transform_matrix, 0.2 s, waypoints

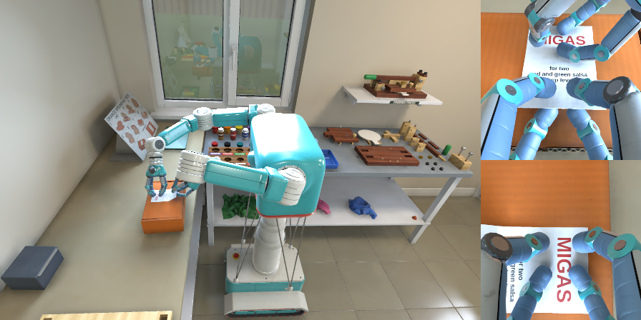R 551 59 96, -5 58 -82, 75 -52 -41, 27, tips 0 -22 123, 22 0 123, 0 19 122, -20 0 122. L 472 45 101, 82 8 -57, 47 -66 58, 15, tips 0 16 123, 15 0 123, 0 -13 121, -17 0 122. Base. Camera 268 895 877, -7 -81 -58, -100 5 5
right matrix: 0.657 0.753 -0.049 0.551 0.634 -0.516 0.576 0.059 0.408 -0.409 -0.816 0.096; gripper: 0.027; thumb: 0.000 -0.022 0.123; index: 0.022 0.000 0.123; middle: 0.000 0.019 0.122; ring: -0.020 0.000 0.122
left matrix: 0.333 0.470 0.817 0.472 0.746 -0.662 0.076 0.045 0.576 0.585 -0.571 0.101; gripper: 0.015; thumb: 0.000 0.016 0.123; index: 0.015 0.000 0.123; middle: 0.000 -0.013 0.121; ring: -0.017 0.000 0.122
base: 0.000 0.000 0.000

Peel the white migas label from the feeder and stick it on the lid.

right matrix: 0.663 0.747 -0.048 0.551 0.631 -0.523 0.573 0.060 0.404 -0.410 -0.818 0.088; gripper: 0.044; thumb: 0.000 -0.021 0.124; index: 0.021 0.000 0.123; middle: 0.000 0.035 0.126; ring: -0.030 0.000 0.125
left matrix: 0.327 0.476 0.816 0.472 0.749 -0.657 0.084 0.047 0.576 0.584 -0.572 0.101; gripper: 0.034; thumb: 0.000 0.018 0.123; index: 0.018 0.000 0.123; middle: 0.000 -0.029 0.124; ring: -0.019 0.000 0.123
base: 0.000 0.000 -0.001
